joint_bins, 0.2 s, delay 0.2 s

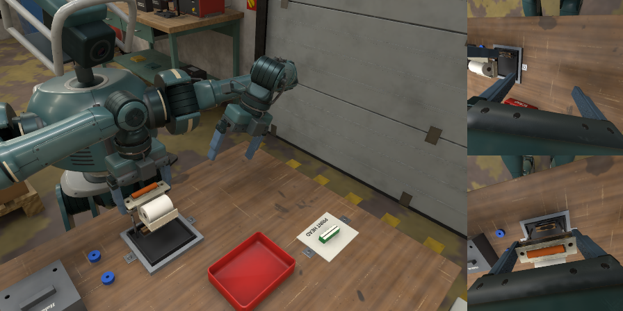R joints 108 9 -80 108 -70 96 -91, 303 35 106, 0 0 -100, -23 97 0, 99. L joints 120 81 -90 125 130 -95 58, 294 256 136, -6 -39 -92, -12 92 -38, 110. Torso joints 263. Base. Camera 843 -44 586, -71 39 -59, 49 87 0

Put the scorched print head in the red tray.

128 128 128 128 128 128 128 207 160 117 99 133 129 130 139 255 128 128 128 128
